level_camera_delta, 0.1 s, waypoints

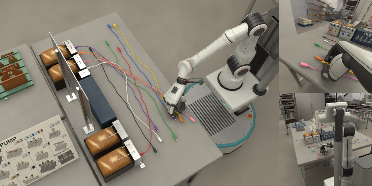R 290 1581 785, 21 90 -39, -75 -11 -65, 0, tips 25 52 155, 26 81 157, 9 62 102, -14 58 91, -30 56 82. Base. Camera 1583, 3 86 51, 100 -4 0

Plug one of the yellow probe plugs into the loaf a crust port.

R501498500501501499500t501506497i501493497m500500496r500501497l501500496 B500501500
